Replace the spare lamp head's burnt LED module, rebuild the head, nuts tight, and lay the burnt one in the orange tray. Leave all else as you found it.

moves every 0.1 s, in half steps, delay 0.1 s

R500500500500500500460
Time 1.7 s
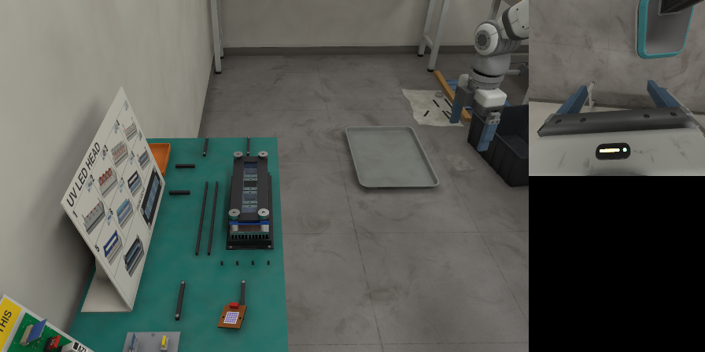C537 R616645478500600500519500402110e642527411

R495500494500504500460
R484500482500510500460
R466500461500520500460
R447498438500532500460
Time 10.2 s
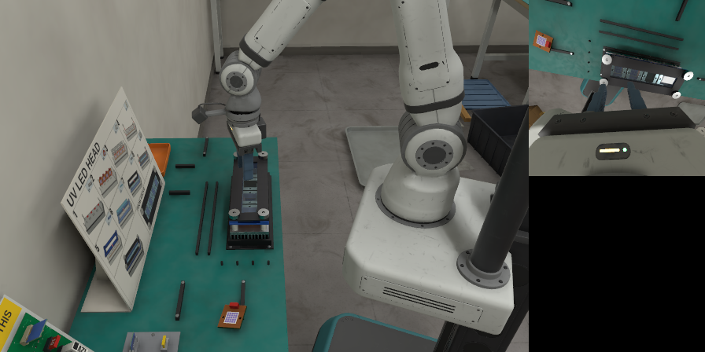C537 R488652454500600499472501596038e549524444

hold
hold
R493500492500502500500 B500500500
R487502485500506500500
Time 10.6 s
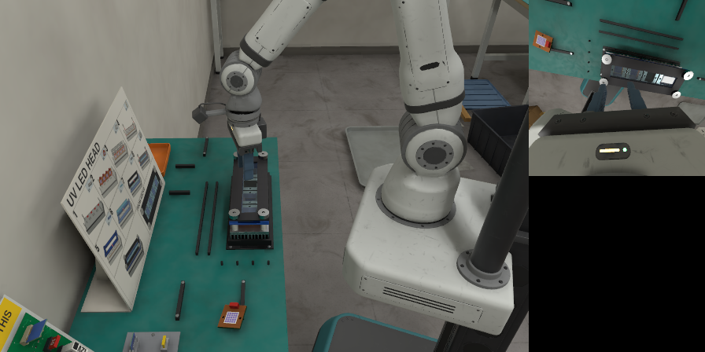C537 R489652454500600500472500596038e549524444

R474514472500510500500
R472528464501514502500
R476548466501512502500
R482566479500508500500
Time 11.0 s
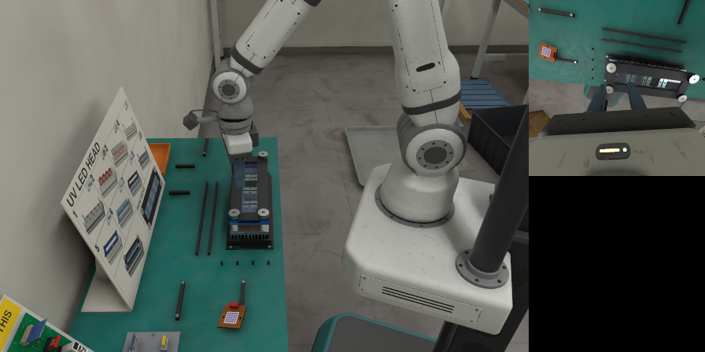C537 R484654449500600500479500598038e544526443

R491558489
R497538497
R502518499
hold
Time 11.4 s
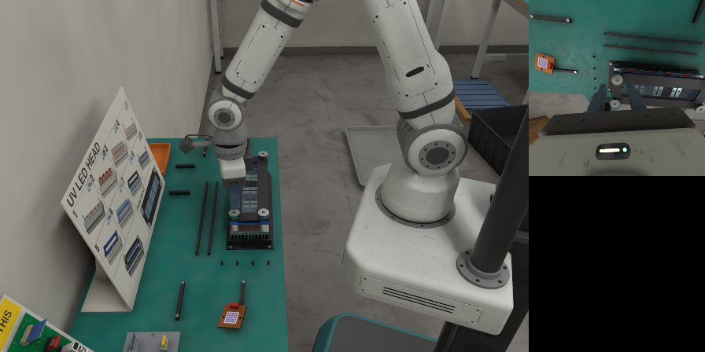C537 R482666446500600500482500598038e533530442

R500500500
hold
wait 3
R498510501
R497522503
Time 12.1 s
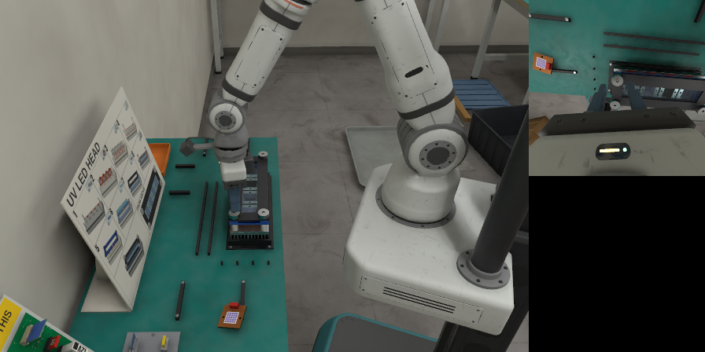C537 R482667446500600500482500598038e533531442

R498536501
R501542502
R501536502
R500522500
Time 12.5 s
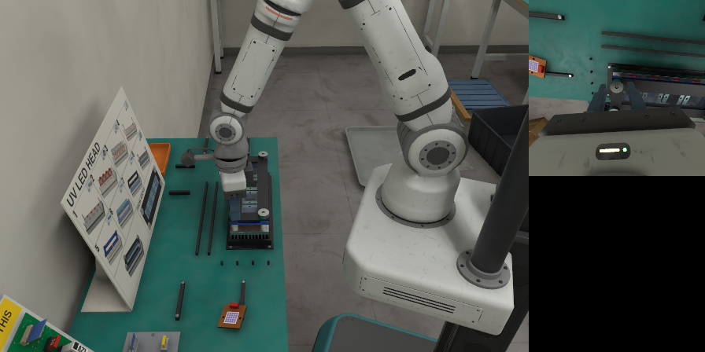C537 R482673446500600500482500598038e527534443

R500510500
hold
R500500500
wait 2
R500500500
hold
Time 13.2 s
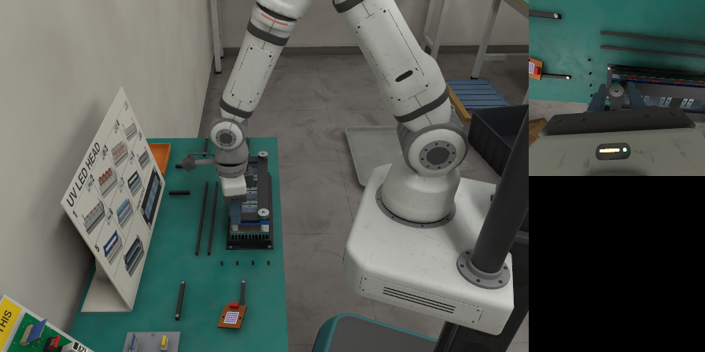C537 R482677446500600500482500598038e524536443

hold
R500500500502484499462
R502500499502462499500
R502500499500426500500
R500500500500396500500
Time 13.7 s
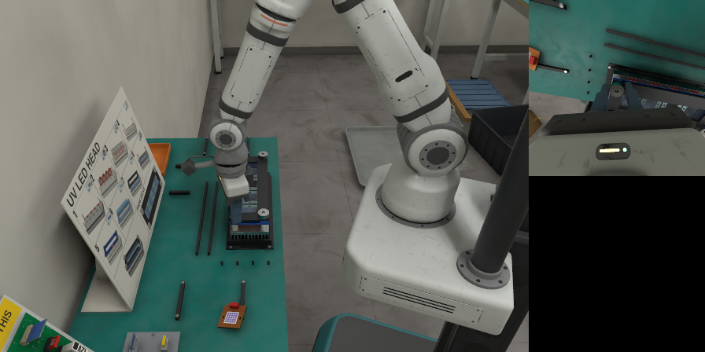C537 R482677446500600501464499593025e524536443

R500498500500382500500
R500498500500378500500
R500498500499376498500
R500498500499376498500
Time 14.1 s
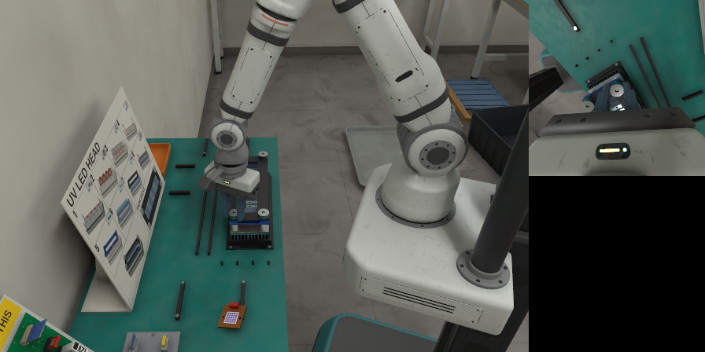C537 R482677446499600501406499533023e524536443

R500498500499378498500
R500498500500378497500
R500498500502378499500
R500498500500376500500
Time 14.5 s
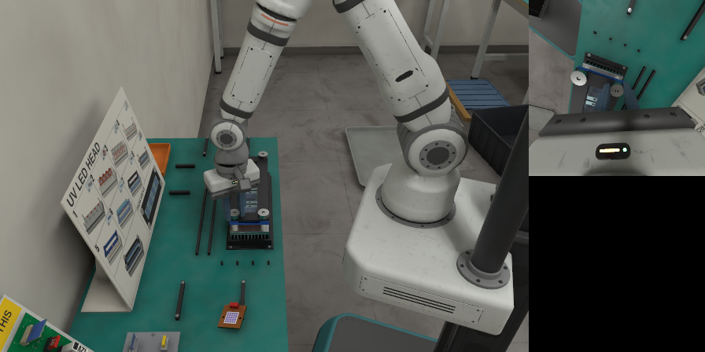C537 R482677446500600500410500457023e524536443

R500498500500376500500
R500498500502378499500
R500498500502378499500
R500498500502378499500
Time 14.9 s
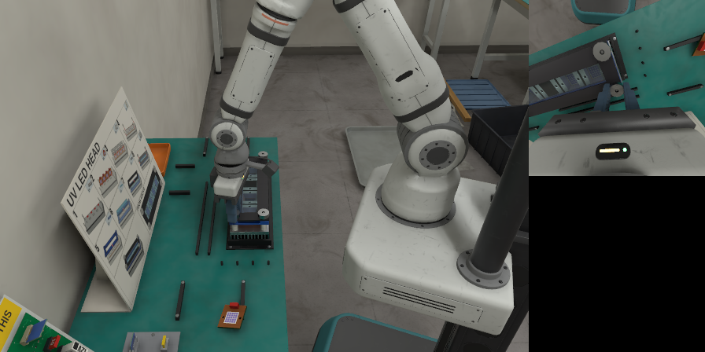C537 R482677446499600500488500401023e524536443

R500498500502376499500
R500498500502376499500
R500498500500378497500
R500498500499378498500
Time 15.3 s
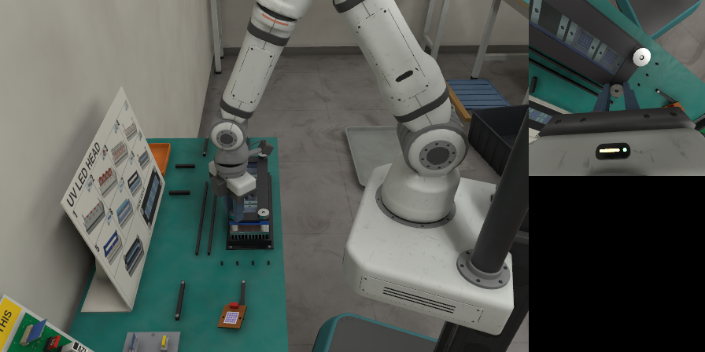C537 R482677446499600501570501429023e524536443

R500498500500376500500
R500498500500378500500
R500498500500378500500
R500498500500378500500
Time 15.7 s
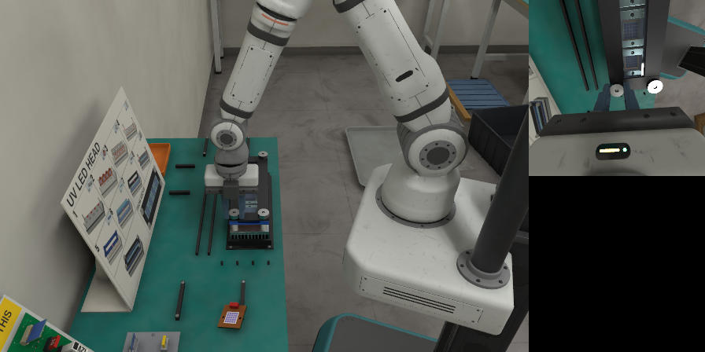C537 R482677446500600500599500510023e524536443

R500498500499378498500
R500498500500380497500
R500498500502392499500
R500498500500414500500
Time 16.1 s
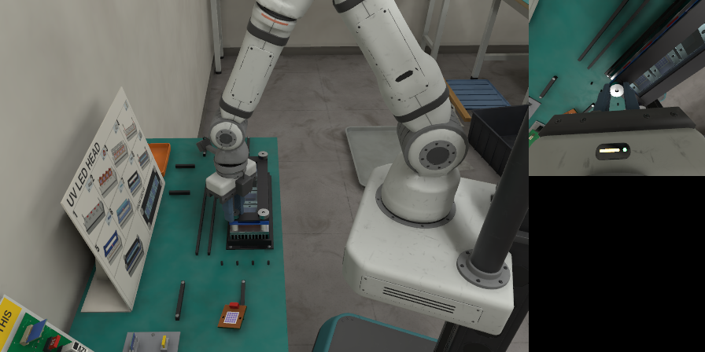C537 R482676446500600500556500583023e524536443

R500500500500450500500
hold
R500500500500496500500
hold
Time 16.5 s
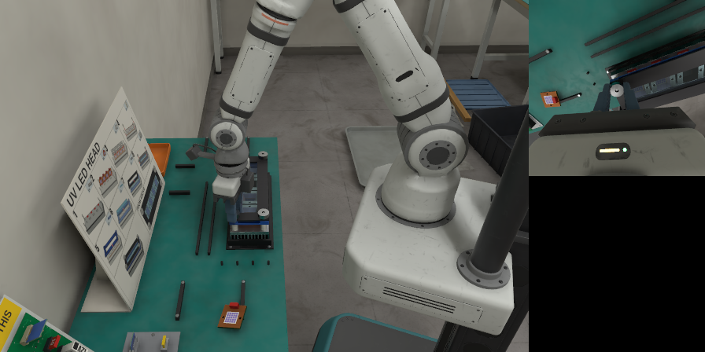C537 R482676446500600500528500596023e524536443

hold
R500500500500518500510
R500500500500540500509
R500500500500574500500
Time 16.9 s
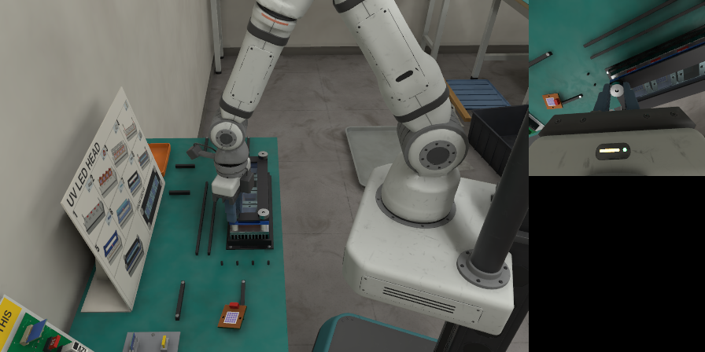C537 R482676446500600500535500594023e524536443

R500500500500604500500
R500498500500620500500
R500498500501622502500
R500500500501622502500
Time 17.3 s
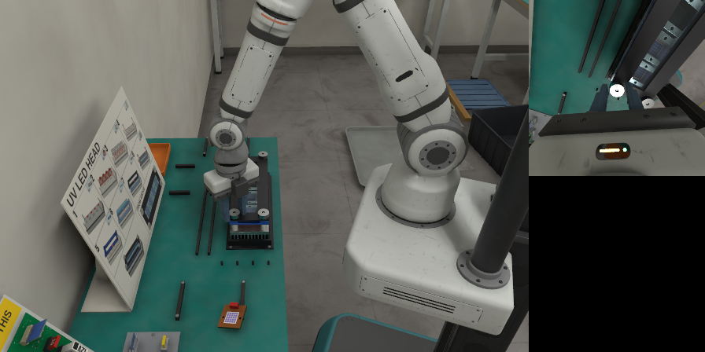C537 R482676446500600500584500554032e524536443

R500500500500622500500
R500500500500622500500
R500500500500624500500
R502500499500624500500
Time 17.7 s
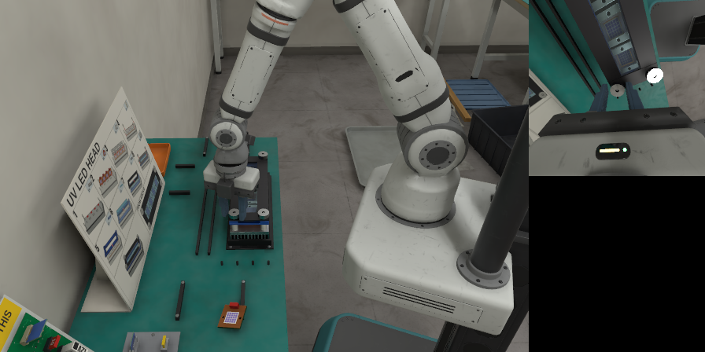C537 R481676446500600501591501458032e524536443

R501500502500622500500
R501500502500622500500
R500498500500622500500
R500498500500622500500
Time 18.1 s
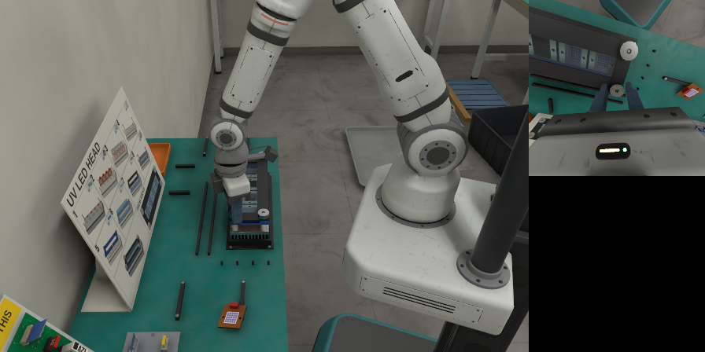C537 R482677446500600500523500403032e524536443

R500500500501622502500
R500500500501624502500
R500500500500624500500
R500500500500622500500
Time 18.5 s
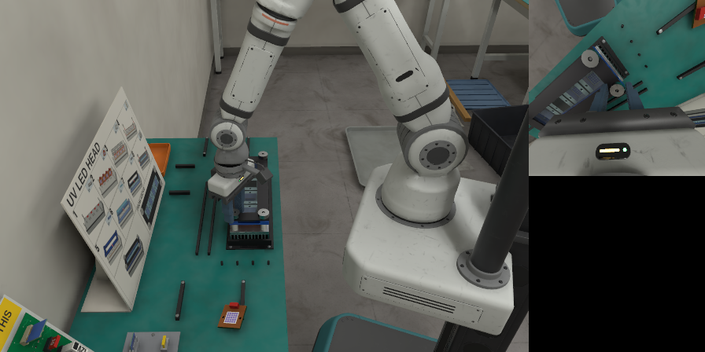C537 R482676446500600501438500421032e524536443

R500500500500622500500
R500500500501622502500
R500498500501622502500
R502498499501622502500
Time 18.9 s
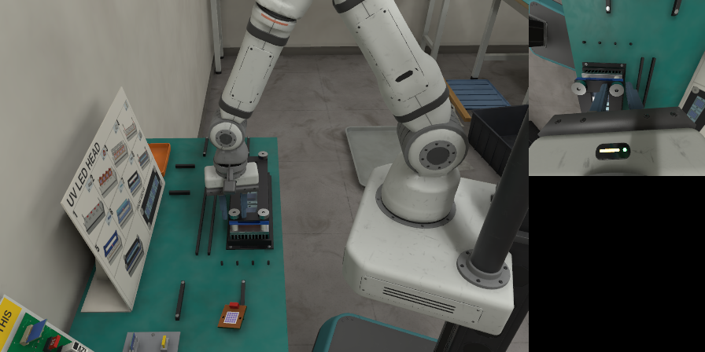C537 R482676446500600501400500499032e524536443

R500500500498620501500
R500500500498608501500
R500500500500586500500
R500500500500550500500
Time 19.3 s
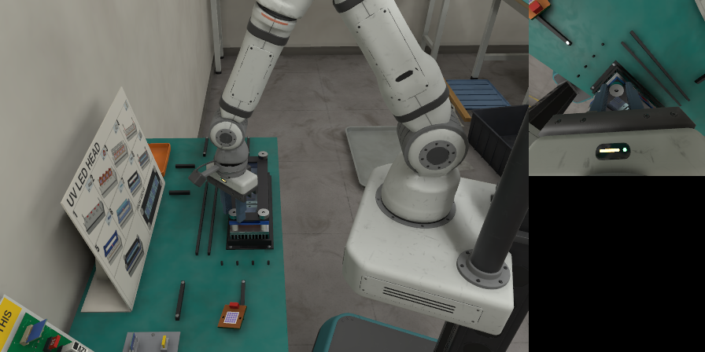C537 R482676446500600500425500567032e524536443

R500500500
hold
hold
R500500500500484500468
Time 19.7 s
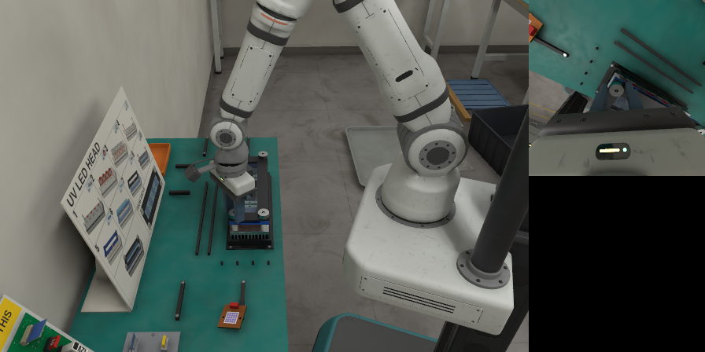C537 R482676446500600500442500581032e524536443

R500500500500462500500
R500498500500426500500
R500498500500396500500
R500498500500380500500
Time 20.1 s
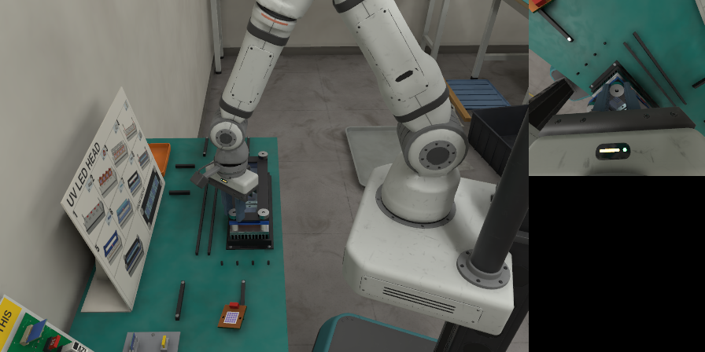C537 R482676446500600500415500553025e524536443

R500498500500378500500
R500498500500378500500
R500498500500378500500
R500498500500376500500
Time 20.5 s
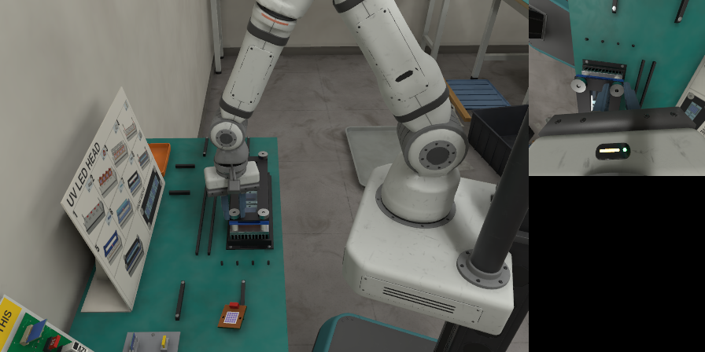C537 R482676446500600500405500468024e524536443

R500498500500376500500
R500498500500378500500
R500498500502378499500
R500498500502376499500
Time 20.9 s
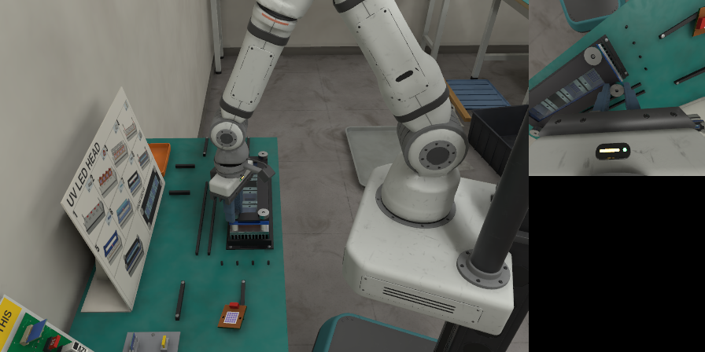C537 R482676446499600500456500410024e524536443

R500498500500376497500
R500498500502378499500
R500498500500378500500
R500498500500376500500
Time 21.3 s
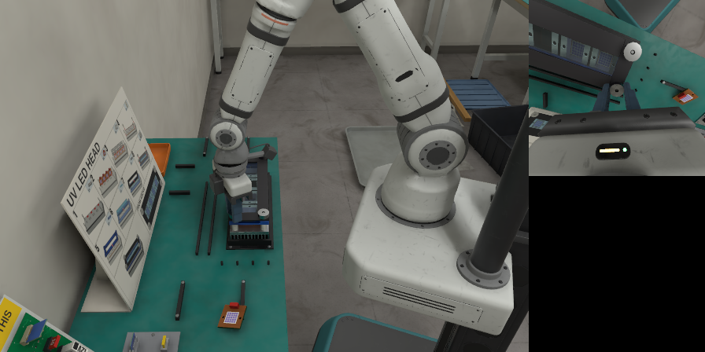C537 R482676446500600500552500415024e524536443

R501498502500376500500
R501498502500378500500
R501498502499378498500
R501498502500378497500
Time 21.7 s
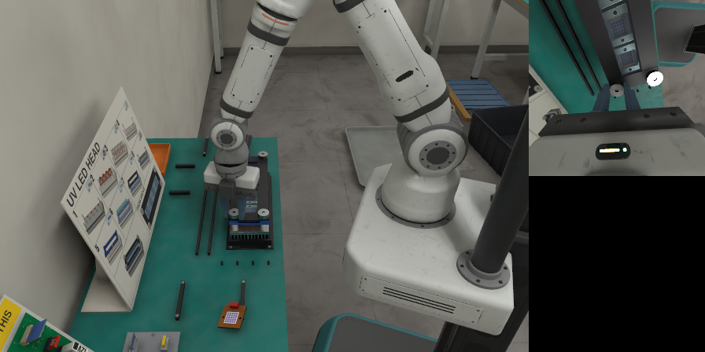C537 R482676446499600500597501477024e524535443

R500498500502378499500
R500498500500378500500
R500498500500380500500
R500498500502392499500
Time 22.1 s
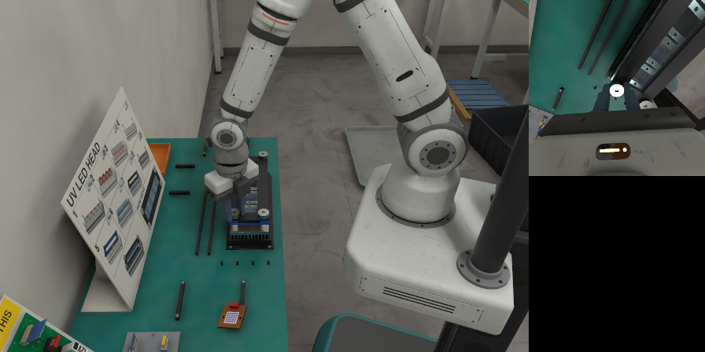C537 R482676446499600500572500570024e524535443

R500498500502414499500
R500498500502450499500
hold
R500498500500496500500
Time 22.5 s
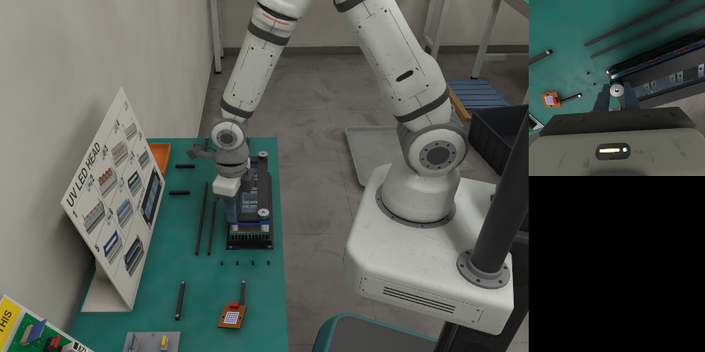C537 R482676446499600501528500596024e525535443

hold
hold
R500498500500518500510
R500498500500540500508
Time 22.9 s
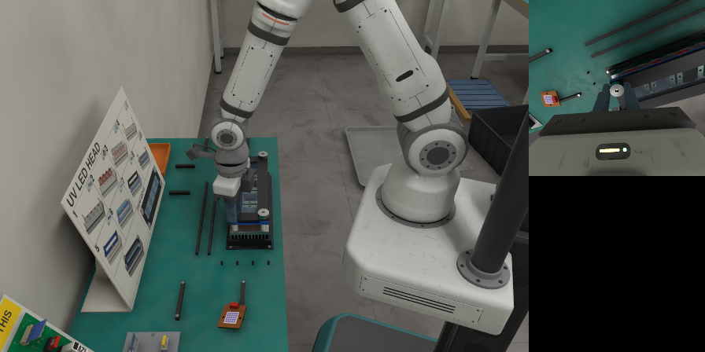C537 R482676446499600500528500596024e525535443

R500498500500574500500
R500500500500604500500
R500500500500618500500
R500500500500622500500
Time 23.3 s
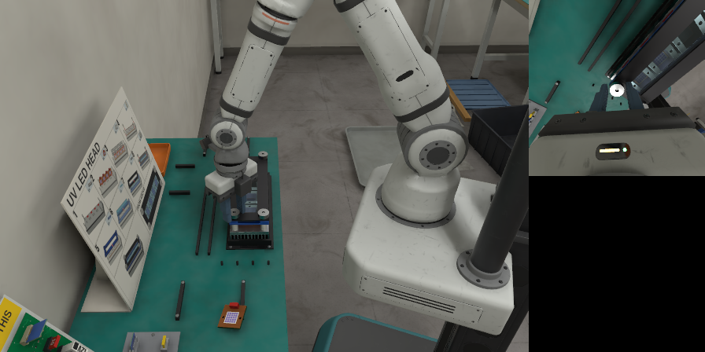C537 R482676446500600500578500563032e525535443

R500500500500624500500
R500500500500624500500
R501500502500622500500
R501500502500622500500
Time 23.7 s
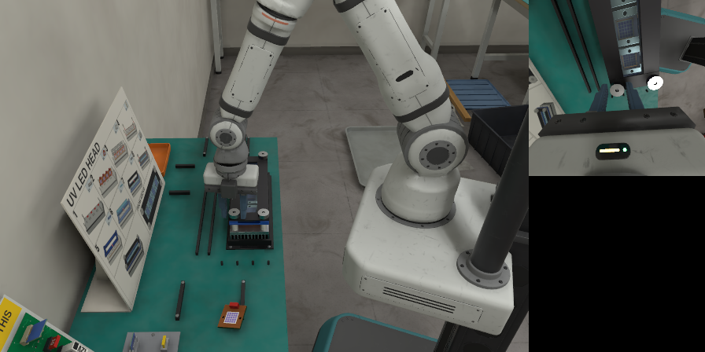C537 R482676446500600500599500489032e524535443

R500500500500622500500
R500500500501622502500
R500500500501622502500
R502498499500624500500
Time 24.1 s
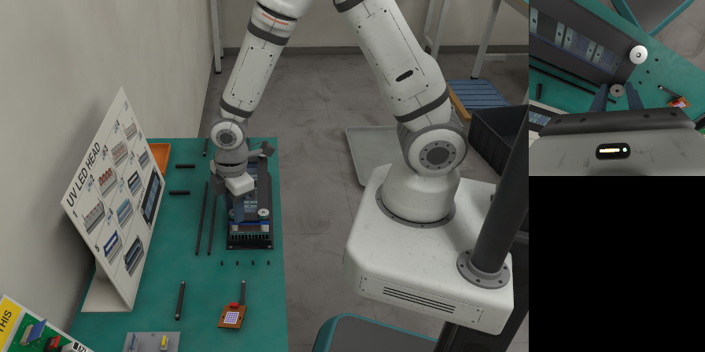C537 R482676446499600501545501410032e524535443

R500498500500624500500
R500500500500622500500
R500500500500622500500
R500500500500622500500
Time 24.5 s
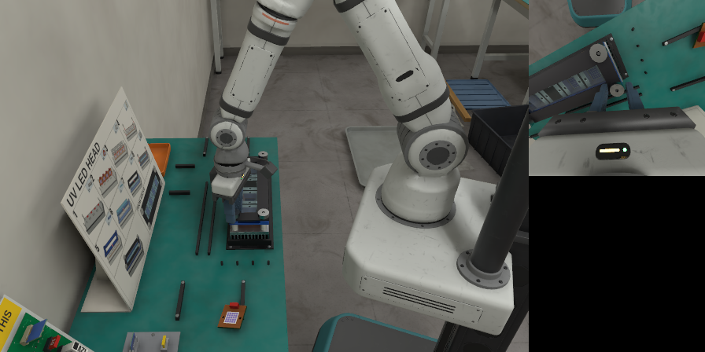C537 R482676446500600501468501405032e525535443

R500500500501622502500
R500500500501624502500
R500500500500624500500
R500500500498622501500
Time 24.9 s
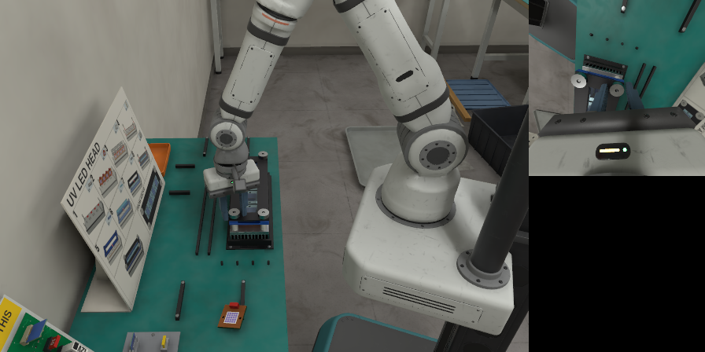C537 R482676446500600501403500477032e524536443

R500500500501622502500
R502498499501620502500
R500498500500606500500
R500500500500586500500
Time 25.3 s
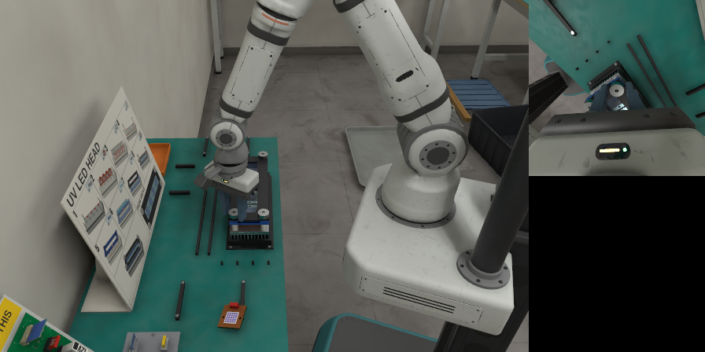C537 R482676446500600501420499560032e524535443

R500500500500550500500
hold
hold
R500500500500500500500
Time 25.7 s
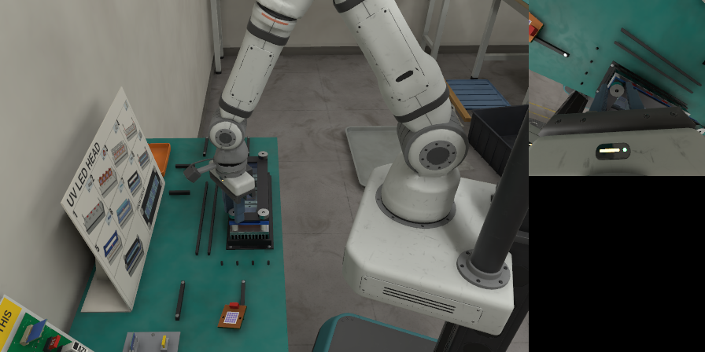C537 R482676446500600500442500581032e524536443

R500500500
R500500500500498500468
R500500500500484500500
R500500500500462500500
R500500500500426500500
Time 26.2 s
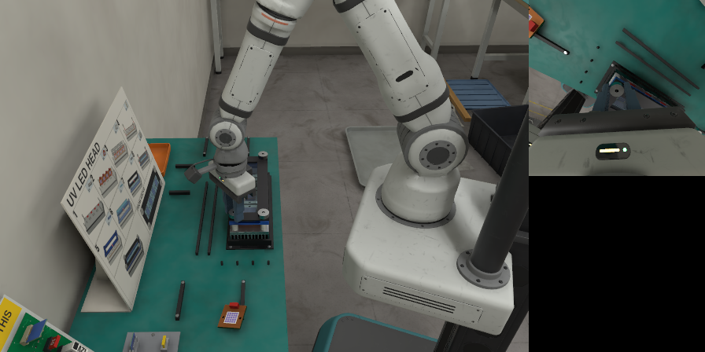C537 R482676446500600500436500576025e524536443

R500500500500396500500
R500500500500382500500
R500500500500378500500
R500500500499376498500
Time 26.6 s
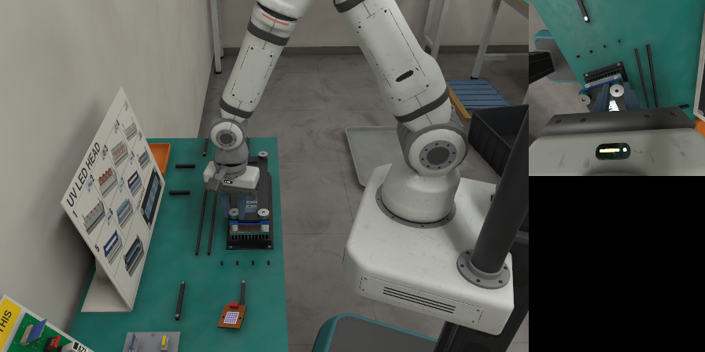C537 R482676446500600501401500512024e524535443

R500500500499376498500
R500500500499378498500
R500500500499378498500
R500500500502378499500
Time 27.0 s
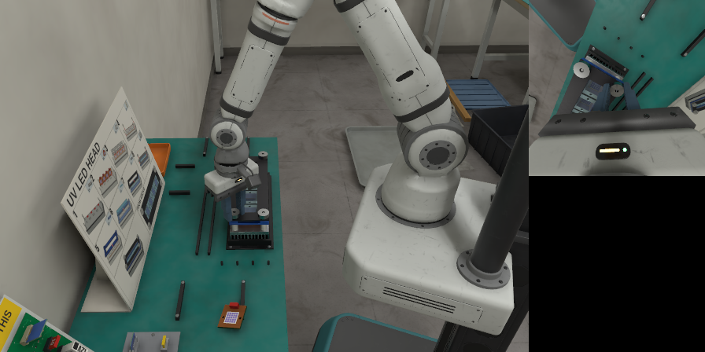C537 R482676446499600500421500438024e525535443

R500500500502376499500
R500498500502376499500
R500498500502378499500
R500500500500378500500
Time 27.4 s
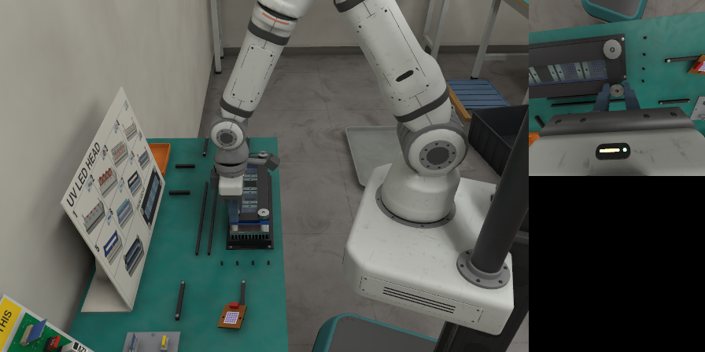C537 R482676446499600500500500400024e525535443

R500500500502376499500
R500500500502376499500
R500500500499378498500
R500500500499378498500
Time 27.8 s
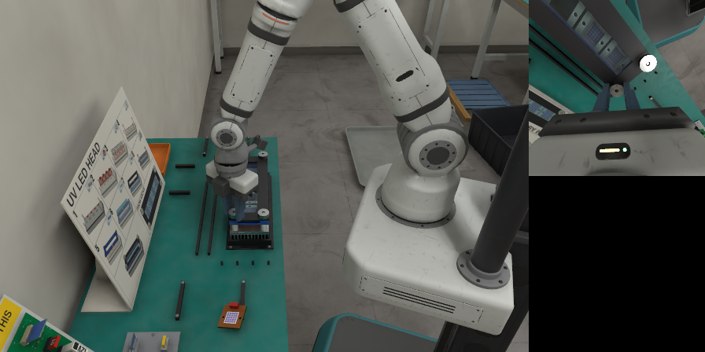C537 R482676446500600501584501446024e525535443

R500498500500378500500
R500498500500378500500
R500500500500376500500
R500500500500376497500
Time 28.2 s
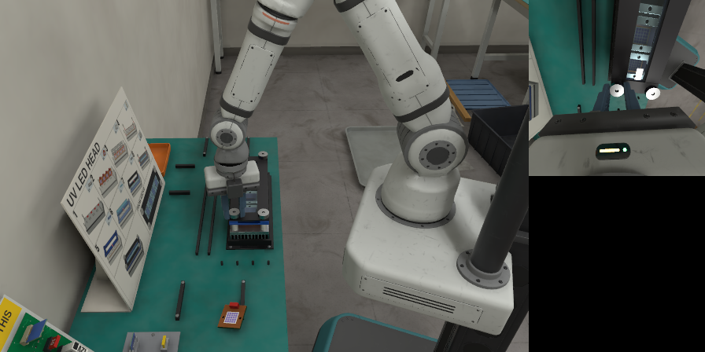C537 R482676446499600500598500521024e525535443

R500500500500380497500
R500498500500394500500
R500498500500414500500
R500498500500450500500
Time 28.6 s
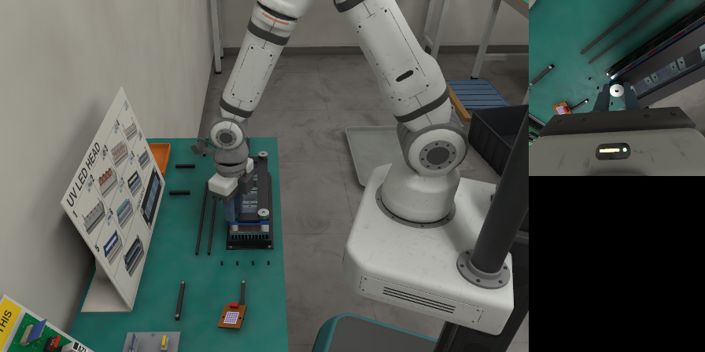C537 R482676446500600500541500591024e525535443

R500498500500482500500
hold
hold
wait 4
R500498500500516500510
